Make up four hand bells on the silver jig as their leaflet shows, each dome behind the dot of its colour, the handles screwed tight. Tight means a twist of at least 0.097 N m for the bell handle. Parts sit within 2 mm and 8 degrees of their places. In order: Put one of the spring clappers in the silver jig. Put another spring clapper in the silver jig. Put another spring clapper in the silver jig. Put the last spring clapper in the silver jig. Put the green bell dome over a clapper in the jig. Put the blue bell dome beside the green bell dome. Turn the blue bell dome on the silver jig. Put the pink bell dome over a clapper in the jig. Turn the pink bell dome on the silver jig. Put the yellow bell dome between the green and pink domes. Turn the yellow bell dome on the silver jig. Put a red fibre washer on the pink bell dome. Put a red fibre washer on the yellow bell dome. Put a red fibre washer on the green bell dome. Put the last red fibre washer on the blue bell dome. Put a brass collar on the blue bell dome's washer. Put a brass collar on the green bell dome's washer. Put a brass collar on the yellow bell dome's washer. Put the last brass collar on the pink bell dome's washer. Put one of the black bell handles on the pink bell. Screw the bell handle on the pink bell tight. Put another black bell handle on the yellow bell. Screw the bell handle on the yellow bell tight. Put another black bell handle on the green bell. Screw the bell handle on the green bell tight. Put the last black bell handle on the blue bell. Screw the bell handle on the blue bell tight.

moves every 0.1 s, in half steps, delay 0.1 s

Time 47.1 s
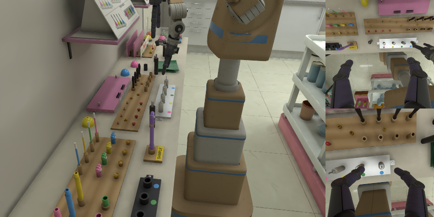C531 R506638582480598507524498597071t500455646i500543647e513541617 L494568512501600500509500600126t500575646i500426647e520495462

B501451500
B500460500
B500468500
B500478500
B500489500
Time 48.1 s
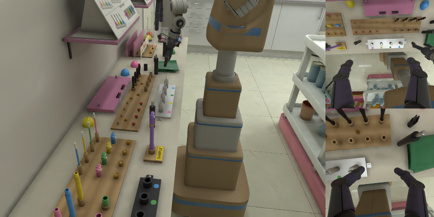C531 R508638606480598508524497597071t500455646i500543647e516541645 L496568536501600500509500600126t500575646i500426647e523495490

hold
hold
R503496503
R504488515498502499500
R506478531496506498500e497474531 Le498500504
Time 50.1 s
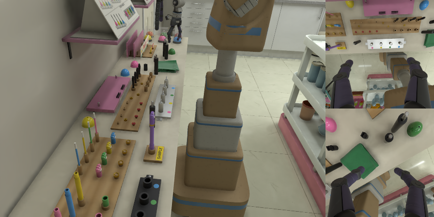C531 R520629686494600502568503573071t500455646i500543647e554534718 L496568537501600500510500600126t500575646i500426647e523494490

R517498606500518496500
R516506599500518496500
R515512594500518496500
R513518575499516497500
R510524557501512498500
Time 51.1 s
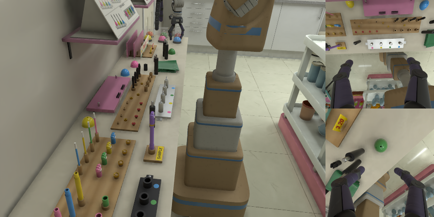C531 R525636721500600500583500556071t500455646i500543647e572539725 L496568537501600500510500600126t500575646i500426647e523495490

hold
R501498498
R497506503500506500500
R494516508500512500500
R490528518500518500500
R488538523500522500500
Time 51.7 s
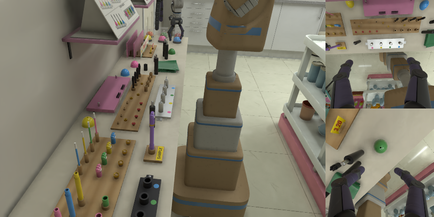C531 R524639722500600500585500552071t500455646i500543647e570540725 L496568537501600500510500600126t500575646i500426647e523494490

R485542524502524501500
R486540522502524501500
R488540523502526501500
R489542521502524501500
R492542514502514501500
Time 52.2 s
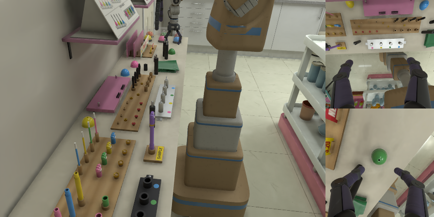C531 R520651729501600500595499531071t500455646i500543647e561545722 L496568537501600500510500600126t500575646i500426647e523494490

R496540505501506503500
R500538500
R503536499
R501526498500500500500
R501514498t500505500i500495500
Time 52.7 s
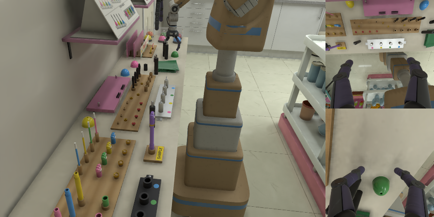C531 R518663731500600500597500525071t500455646i500543647e556553718 L496568537501600500510500600126t500575646i500426647e523494490

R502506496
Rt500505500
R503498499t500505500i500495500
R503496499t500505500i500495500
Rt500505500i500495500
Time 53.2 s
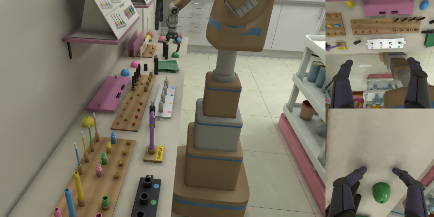C531 R518666731501600500597500525060t500461646i500538647e554555717 L496568537501600500510500600126t500575646i500426647e523494490

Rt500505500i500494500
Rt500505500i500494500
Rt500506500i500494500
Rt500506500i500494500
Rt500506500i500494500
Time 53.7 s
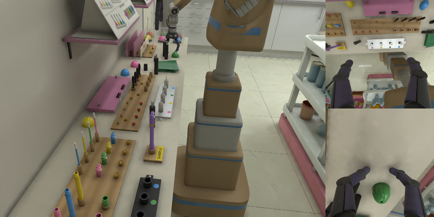C531 R518666731501600500597500525044t500470646i500530647e554555717 L496568537501600500510500600126t500575646i500426647e523494490

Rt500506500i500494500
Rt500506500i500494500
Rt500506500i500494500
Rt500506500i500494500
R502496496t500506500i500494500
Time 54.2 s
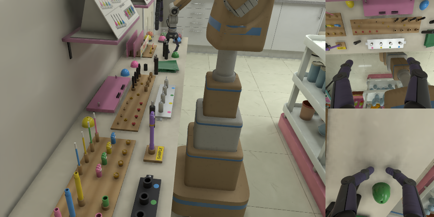C531 R518666731501600500597500525025t500479646i500521647e554555717 L496568537501600500510500600126t500575646i500426647e523494490

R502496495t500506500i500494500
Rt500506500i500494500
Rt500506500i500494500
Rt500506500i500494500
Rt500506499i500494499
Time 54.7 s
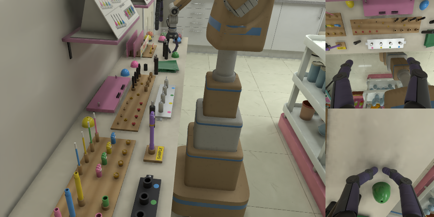C531 R518666731501600500597500525007t500489646i500513647e555555717 L496568537501600500510500600126t500575646i500426647e523494490

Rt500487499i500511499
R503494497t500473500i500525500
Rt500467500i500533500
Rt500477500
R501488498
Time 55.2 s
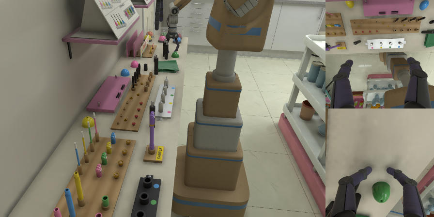C531 R519666731501600500597500525045t500468646i500530647e555555717 L496568537501600500510500600126t500575646i500426647e523494490

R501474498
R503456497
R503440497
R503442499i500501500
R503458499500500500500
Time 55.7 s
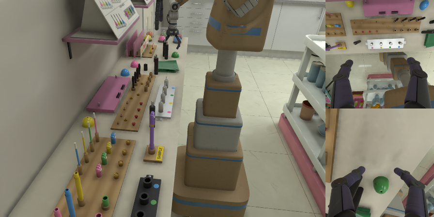C531 R518657731500600500597500525070t500456646i500543647e558549720 L496568537501600500510500600126t500575646i500426647e523494490

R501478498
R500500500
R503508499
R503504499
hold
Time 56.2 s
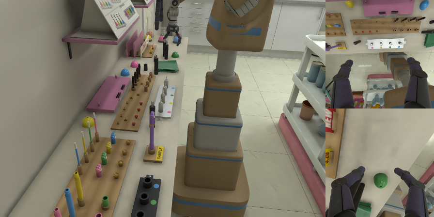C531 R518653731500600500597500525070t500456646i500543647e560547721 L496568537501600500510500600126t500575646i500426647e523495490

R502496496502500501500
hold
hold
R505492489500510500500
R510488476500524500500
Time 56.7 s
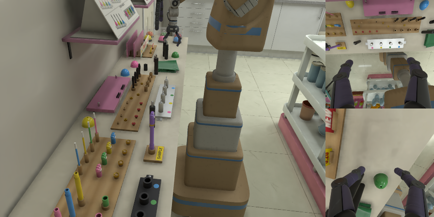C531 R518654731500600500597500525070t500456646i500543647e560548721 L496568537501600500510500600126t500575646i500426647e523494490

R516476459499542502500
R519466447500558500500
R521462443500560500500
R519464447498554499500
R515472456498548499500
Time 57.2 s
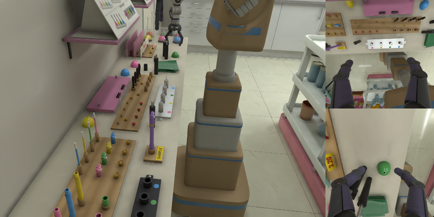C531 R522647720499600501599501484071t500456646i500543647e566545723 L496568537501600500510500600126t500575646i500426647e523494490

R513482466498538499500
R510496478498522499500
R505504489501508498500
R502504495
R503500497500500500500
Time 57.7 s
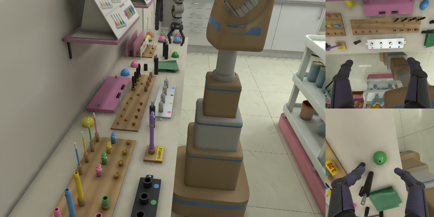C531 R524645713500600501590500456071t500456646i500543647e568545724 L496568537501600500509500600126t500575646i500426647e523494490

hold
R501496498
R501496498
R501498498
R503508499
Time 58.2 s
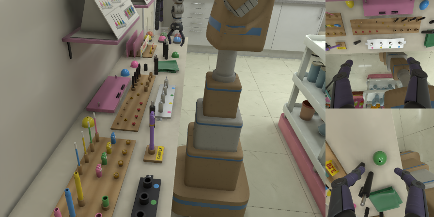C531 R524645713500600501590500456071t500456646i500543647e568545724 L496568537501600500510500600126t500575646i500426647e523494490

R503520499
R503534499
R503546499
R502546501
R502544501499500502500e476516490
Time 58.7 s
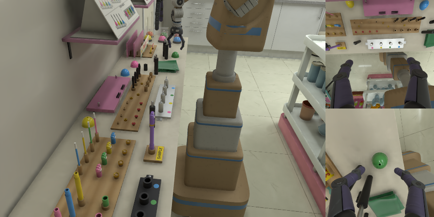C531 R525653713500600500590500456071t500456646i500543647e566548723 L496568537501600500510500600126t500575646i500426647e523494490

R503540499
R501536498
R503526497500500500500
R503514499t500505500i500495500
R501506498
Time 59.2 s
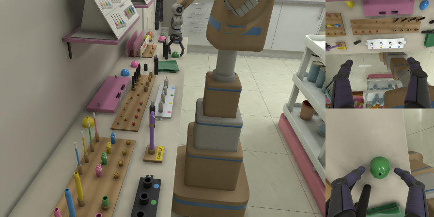C531 R525664713500600500590500456071t500456646i500543647e561553720 L496568537501600500510500600126t500575646i500426647e523494490

Rt500505500i500495500
Rt500505500i500495500
Rt500505500i500495500
Rt500505500i500495500
Rt500505500i500495500
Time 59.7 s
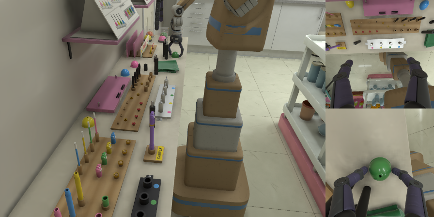C531 R525666713500600500590500456056t500464646i500536647e560554720 L496568537501600500510500600126t500575646i500426647e523494490

Rt500505500i500495500
Rt500502500i500498500
Rt500505499i500492499
R503498497t500509498i500486497
Rt500510497i500484496
Rt500512497i500483496
R503494499
R503484499
R506470496
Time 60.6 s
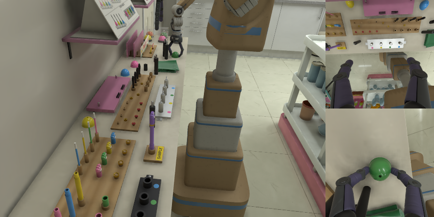C531 R525666713500600500590500456048t500468646i500532646e561554720 L496568537501600500510500600126t500575646i500426647e523494490

R520452494
R535442496
R537444495
R536454494
R526468496
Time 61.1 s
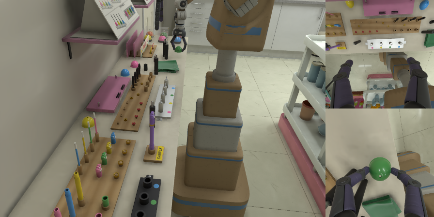C531 R531654713500600500590500456048t500468646i500532646e571547724 L496568537501600500510500600126t500575646i500426647e523494490

R517480496
hold
hold
hold
hold
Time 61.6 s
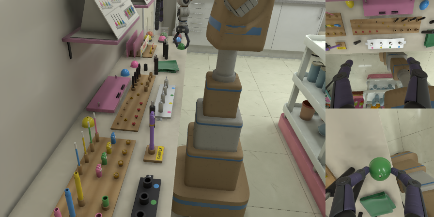C531 R534649712500600500590500456048t500468646i500532646e575546726 L496568537501600500510500600126t500575646i500426647e523494490

B500503500
B500513500
B500526500
B499539499
B499550499
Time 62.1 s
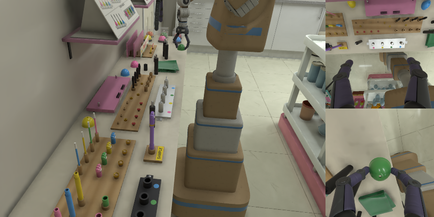C531 R534650707500600499590500456048t500468646i500532646e575546720 L496567532501600499510501600126t500575646i500426647e522495483

B500555500
B500558500
B499558500
B499554500
B499545499
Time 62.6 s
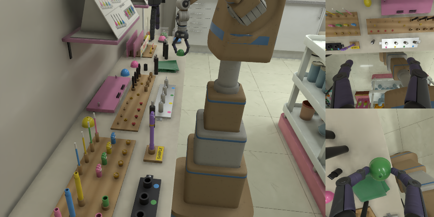C531 R532649679500600500590500456048t500468646i500532646e572546690 L493568503501600500510500600126t500575646i500426647e519494454

B500535499
B500524500
hold
hold
hold
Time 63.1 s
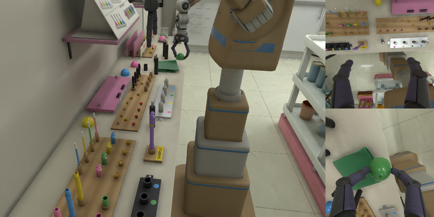C531 R530649659500600500590500456048t500468646i500532646e571546673 L491568484501600500510500600126t500575646i500426647e518494438

hold
hold
R501492492
R498488484500492500500
R495480472500482500500
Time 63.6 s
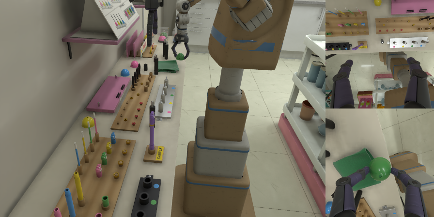C531 R530649660500600500590500456048t500468646i500532646e571546674 L491568485501600500510500600126t500575646i500426647e518494438

R489468449500468500500
R483458425502454501500
R479464408502448501500
R477478398500448500500
R477490398498450499500
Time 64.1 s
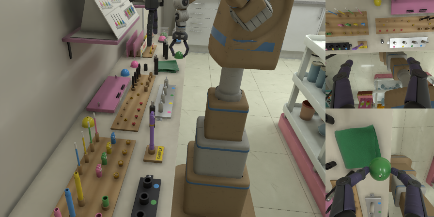C531 R526642644499600500599501489048t500468646i500532646e563544672 L491568485501600500510500600126t500575646i500426647e518494438

R478494396499448497500e406500456
R479496394500446500500e402500444
R476496396500448500500e406504435
R477496394500446500500e410506426
R477496398500448500500e420504419
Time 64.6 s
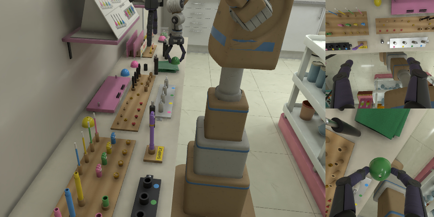C531 R519641616500600500592500538048t500468646i500532646e538545658 L491568485501600500510500600126t500575646i500426647e518494438

R476496396498448499500
R477496394498446499500
R477496398499448502500
R477496398499448502500
R477498398499452502500
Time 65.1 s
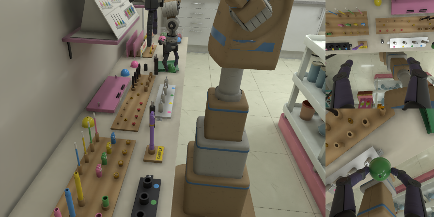C531 R512640587500600500562500579048t500468646i500532646e518547634 L491568485501600500510500600126t500575646i500426647e518494438

R478498401499454502500
R482500416499456502500
R485506430500458500500
R490518454499470502500
R496528479497486501500
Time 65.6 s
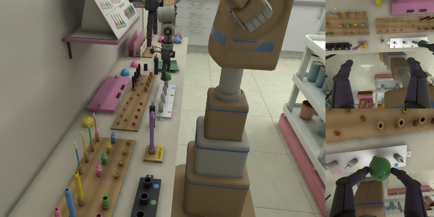C531 R506641562500600501522499598048t500468646i500532646e512547609 L491568484501600500510500600126t500575646i500426647e518494438

R501532494
R502532501
R501528503499500502500
R504520502
R504508502
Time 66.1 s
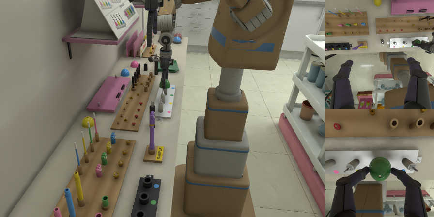C531 R505650559500600500515500599048t500468646i500532646e512553604 L491568485501600500510500600126t500575646i500426647e518494438

hold
hold
hold
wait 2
R501498503
hold
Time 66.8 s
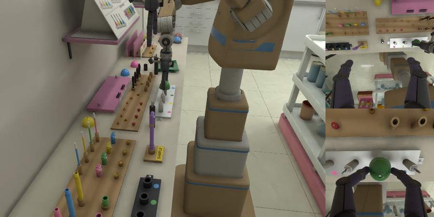C531 R505652559500600500516500599048t500468646i500532646e512554605 L491568484501600500510500600126t500575646i500426647e518494438

hold
hold
R505502504
R505508504
R504510502
R502508501
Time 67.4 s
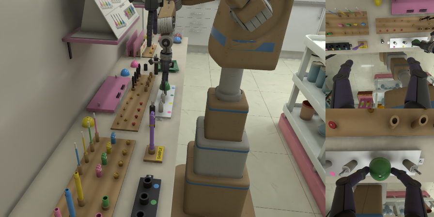C531 R505653560500600500516500599048t500468646i500532646e512555605 L491568484501600500510500600126t500575646i500426647e518494438

R502504501
hold
hold
hold
R503506503
R503516503
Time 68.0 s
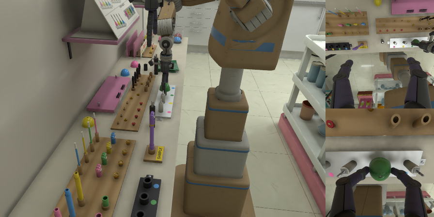C531 R505655560500600500516500599048t500468646i500532646e513556604 L491568484501600500510500600126t500575646i500426647e518494438

R502518501
R502514501
hold
hold
hold
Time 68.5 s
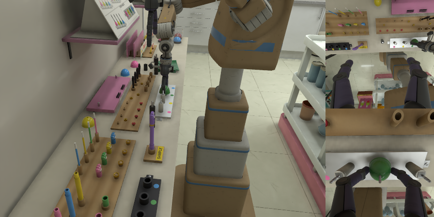C531 R505659560500600500516500599048t500468646i500532646e513559604 L491568484501600500510500600126t500575646i500426647e518494438

Rt500506499i500492499
R504496502t500501500i500499500
Rt500498500i500502500
R502496501500504500500t500496500i500504500
R502496501500528500500t500493500i500506500
R504496502500554500500
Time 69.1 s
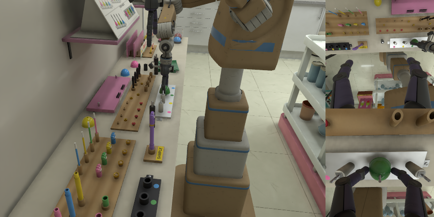C531 R505658560500600500517500599053t500466646i500535647e513559604 L491568484501600500510500600126t500575646i500426647e518494438

R503496503502572501500i500503500
R501496503502580501500t500499500
R502496501500582500500
R502496501500582500500
R504498502500582500500
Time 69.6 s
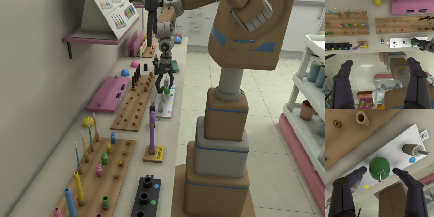C531 R505658560500600500574500567062t500460646i500539647e515563605 L491568484501600500510500600126t500575646i500426647e518494438

R501498503500582500500e500502500
R502500501500584500500e499496497
R502500501500580500500
R504500502500580500500e500502500
R502500501499582502500
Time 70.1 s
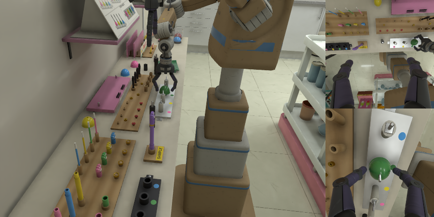C531 R505658560501600500600499495062t500460646i500539647e516565606 L491568484501600500510500600126t500575646i500426647e518494438

R502500501499572502500e501504498
R504500502500556500500t500505500i500495500e498494495
R502498501500530500500
Rt500505500i500495500
Rt500505500i500495500
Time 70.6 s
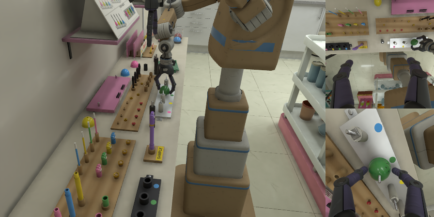C531 R505659560500600500581500442056t500464646i500536647e515565606 L491568484501600500510500600126t500575646i500426647e518494438

R504498502500500500500t500505500i500495500
Rt500501500i500499500
Rt500504499i500493499
Rt500508498i500487497
Rt500511497i500484496
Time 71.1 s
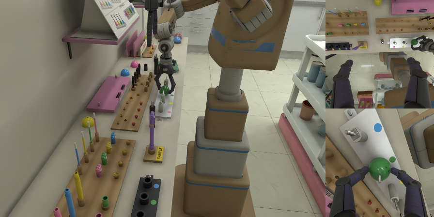C531 R505659560500600500581500441050t500467646i500533647e515565606 L491568484501600500510500600126t500575646i500426647e518494438

hold
Rt500512498i500485497
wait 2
R501498503500508500500
R501498503500514500500
R504496502500510500500
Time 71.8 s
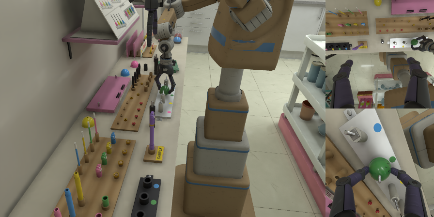C531 R505659560500600500580500439048t500468646i500532647e515565606 L491568484501600500510500600126t500575646i500426647e518494438

hold
R502498501
hold
Rt500508498i500488497
Rt500503499i500496499
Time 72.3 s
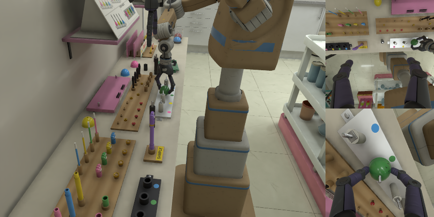C531 R505659560500600500577500436048t500468646i500533647e516566606 L491568484501600500510500600126t500575646i500426647e518494438

R504496502t500499500i500501500
Rt500497500i500503500
R501494503t500495500i500505500
R501482503t500493500i500506500e493480501
R501468503t500495500i500504500e488464501
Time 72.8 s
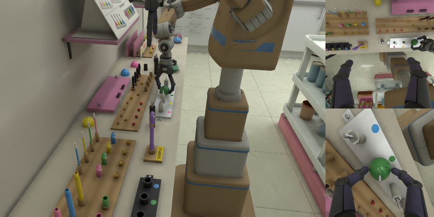C531 R505658560500600500577500436057t500463646i500536647e515565606 L491568484501600500510500600126t500575646i500426647e518494438

R496456509501490503500t500498500e487454505
R487444520502478505500t500496500i500505500e485438513
R474436539503462508500e488430523
R462434551505448509500
R456432561506440511500
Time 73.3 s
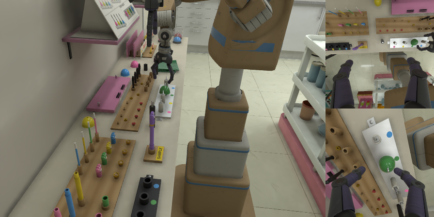C531 R501646564496600501586504449069t500457646i500542647e512551610 L491568484501600500510500600126t500575646i500426647e518494438

R454432565508436512500
R455440572510436513500
R455454578510436513500
R457472584512436512500
R457488593517436512500
